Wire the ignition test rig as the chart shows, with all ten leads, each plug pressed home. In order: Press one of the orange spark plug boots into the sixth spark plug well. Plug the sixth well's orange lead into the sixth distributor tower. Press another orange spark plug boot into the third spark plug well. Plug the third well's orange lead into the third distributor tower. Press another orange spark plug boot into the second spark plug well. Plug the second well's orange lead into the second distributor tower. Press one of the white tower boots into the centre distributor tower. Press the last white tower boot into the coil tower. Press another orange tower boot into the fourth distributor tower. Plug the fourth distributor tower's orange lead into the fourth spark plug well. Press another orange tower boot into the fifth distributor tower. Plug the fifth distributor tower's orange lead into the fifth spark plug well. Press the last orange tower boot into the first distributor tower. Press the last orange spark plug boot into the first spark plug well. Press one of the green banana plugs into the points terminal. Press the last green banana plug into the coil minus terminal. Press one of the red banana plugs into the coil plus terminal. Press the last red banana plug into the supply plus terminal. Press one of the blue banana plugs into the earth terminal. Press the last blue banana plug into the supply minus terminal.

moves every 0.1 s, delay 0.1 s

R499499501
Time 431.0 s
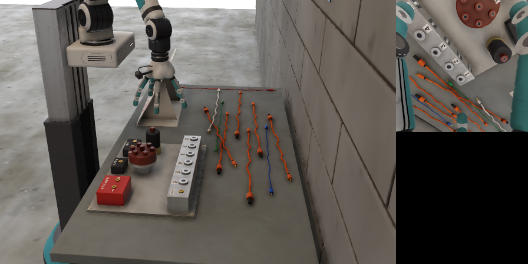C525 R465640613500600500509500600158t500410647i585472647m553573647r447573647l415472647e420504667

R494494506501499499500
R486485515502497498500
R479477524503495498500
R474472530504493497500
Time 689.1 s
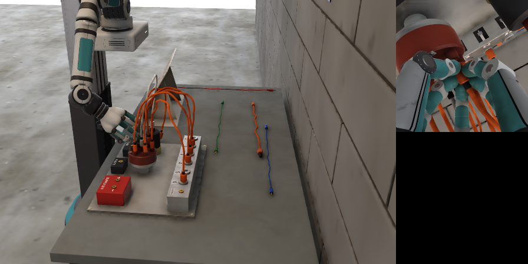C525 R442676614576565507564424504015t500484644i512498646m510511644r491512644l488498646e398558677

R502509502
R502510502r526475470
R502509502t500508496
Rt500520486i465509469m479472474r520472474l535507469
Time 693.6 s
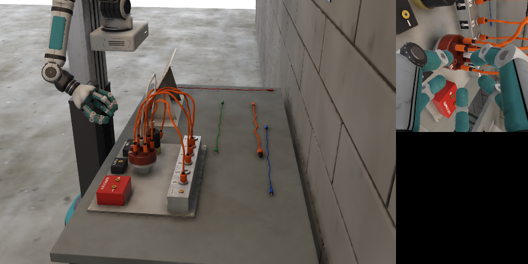C525 R415658626581556483506463407046t500469646i529491646m518525647r482525647l471491647e380537689

R496498510513512496500
R496498509513512496500
R497498510513512496500
R498498511513513496500
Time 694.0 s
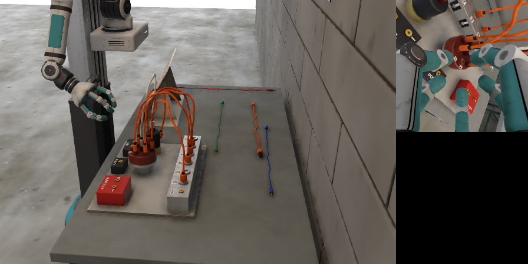C525 R413657630581555478484485402046t500469646i529491646m518525647r482525647l471491647e378534691

R498498511513513495500
R499498511513512495500
R499499511513512495500
R500499511513512495500
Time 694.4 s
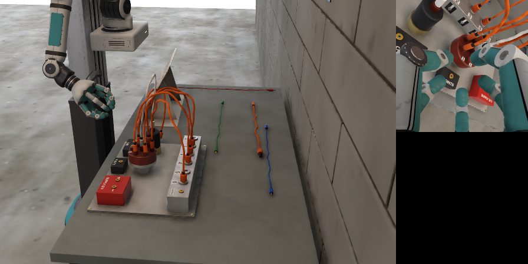C525 R412657634580554474465506406046t500469646i529491646m518525647r482525647l471491647e377532694

R500499511514512495500
R500498511514512495500
R500498511513511495500
R501499512513511494500
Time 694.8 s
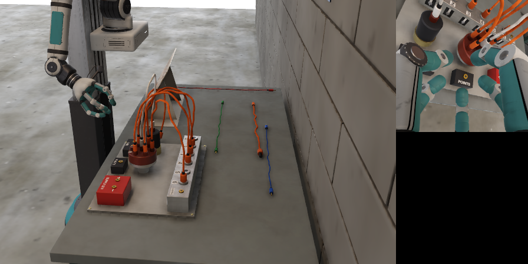C525 R411656638579553470452525416046t500469646i529491646m518525647r482525647l471491647e376530695

R502499511513512494500
R502499511513512495500
R503499511513511495500
R503499512514511494500
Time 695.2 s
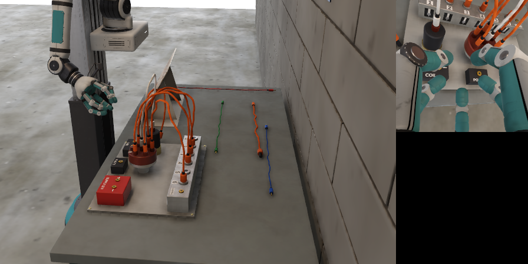C525 R411656642578553467441544432046t500469646i529491646m518525647r482525647l471491647e376528697

R503499512514512494500
R503499511513512494500
R503499511513511494500
R503499511514511494500
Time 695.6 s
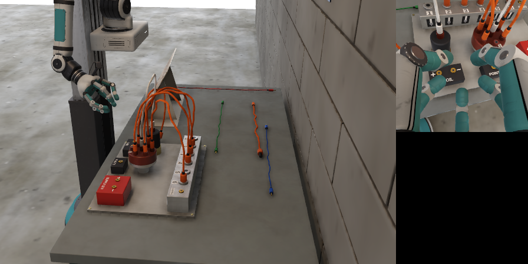C525 R412656647577553464436564457046t500469646i529491646m518525647r482525647l471491647e376526699

R504499511514511494500
R505500511513511494500
R505500511513511494500
R504499511513511494500
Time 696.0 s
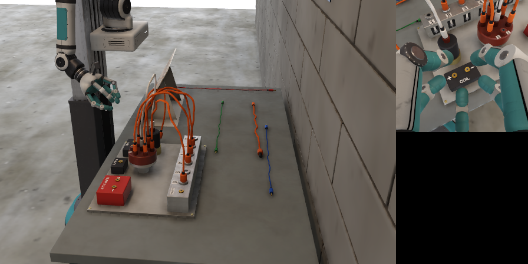C525 R413656651576554462437575479046t500469646i529491646m518525647r482525647l471491647e376524700

R504499511513511494500
R505500511514511494500
R506501511514512494500
R506501511513511494500
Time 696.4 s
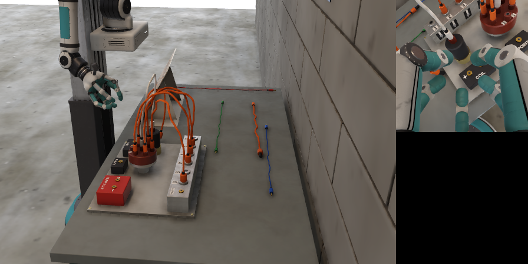C525 R415656656574555461444582509046t500469646i529491646m518525647r482525647l471491647e377522701

R506500511513511493500
R506500510514511493500
R506501510514511494500
R507502510514511494500
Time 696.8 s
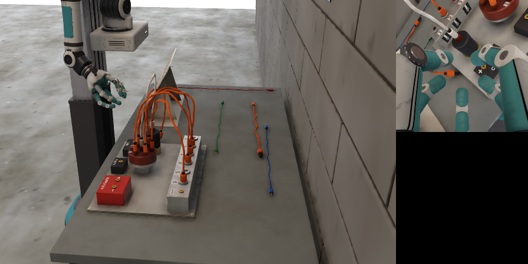C525 R417657660573555460454583532046t500469646i529491646m518525647r482525647l471491647e378522701

R508502510514511494500
R508502509514511494500
R507503509514511494500
R508503509513510493500
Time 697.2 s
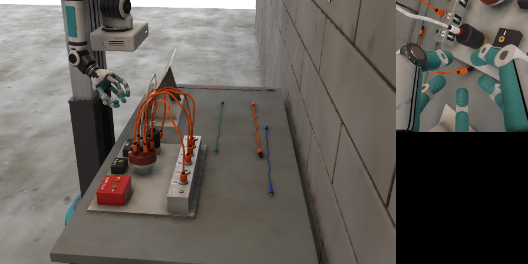C525 R420658664571557460469577556046t500469646i529491646m518525647r482525647l471491647e380521702

R509503509513510493500
R509504508514511494500
R507503506511508496500
R504501503505504498500
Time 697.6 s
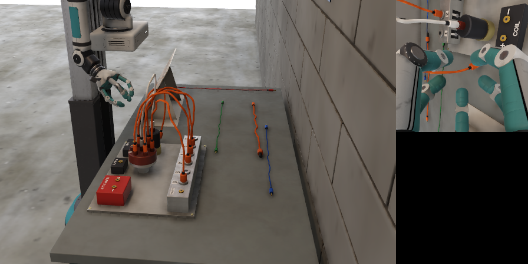C525 R423660667570559460487566574046t500469646i529491646m518525647r482525647l471491647e382521700

hold
R500500501500500500500
hold
R503501502503502499500
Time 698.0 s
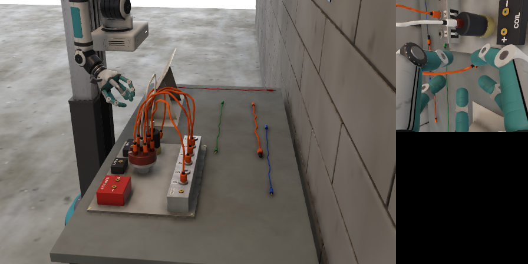C525 R424660668570559461491562578046t500469646i529491646m518525647r482525647l471491647e382522700

R507503504509506496500
R510504506513510494500
R510505506514511494500
R510506506514510495500
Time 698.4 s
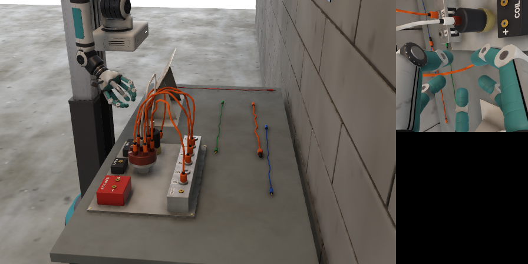C525 R426661669570560462501553585046t500469646i529491646m518525647r482525647l471491647e384522699

R511506505515510495500
R511506504515511495500
R511507503514511495500
R511507503514511495500
